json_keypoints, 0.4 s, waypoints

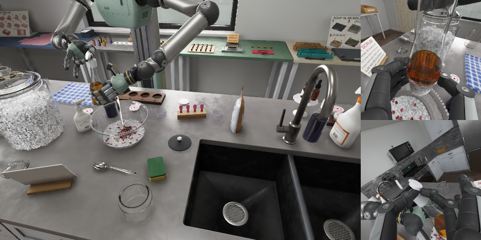R 582 236 1287, 45 89 -1, 80 -40 -44, 1, tips 0 -13 143, 23 77 146, 0 6 143, -23 78 146. L 591 241 1134, 59 -72 -35, -77 -64 1, 43, tips 0 33 145, 23 -22 146, 0 -27 145, -23 -29 146. Base. Camera 1113 936 1597, -69 -38 -62, -47 88 -3
{"right": {"points": [528.6, 128.7, 1287.8, 574.0, 240.2, 1291.7, 590.8, 231.7, 1282.4], "thumb": [0.0, -13.1, 143.3], "index": [23.0, 77.3, 145.7], "middle": [0.0, 5.6, 143.2], "ring": [-23.0, 77.5, 145.5]}, "left": {"points": [520.2, 328.3, 1176.6, 567.2, 221.5, 1134.5, 615.6, 261.3, 1134.2], "thumb": [0.0, 33.3, 144.5], "index": [23.0, -21.6, 145.8], "middle": [0.0, -26.9, 145.2], "ring": [-23.0, -29.2, 145.6]}, "base": [0.0, 0.0, 0.000]}

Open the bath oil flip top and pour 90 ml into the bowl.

{"right": {"points": [529.9, 128.8, 1288.8, 573.7, 241.0, 1292.7, 591.8, 232.0, 1283.4], "thumb": [0.0, -14.2, 143.4], "index": [23.0, 77.2, 145.8], "middle": [0.0, 6.6, 143.2], "ring": [-23.0, 76.5, 145.5]}, "left": {"points": [519.9, 328.1, 1177.0, 572.8, 226.1, 1134.9, 609.5, 256.3, 1134.7], "thumb": [0.0, 4.0, 135.4], "index": [23.0, -9.9, 142.3], "middle": [0.0, -8.8, 140.2], "ring": [-23.0, -12.2, 140.6]}, "base": [0.2, -0.1, 0.000]}
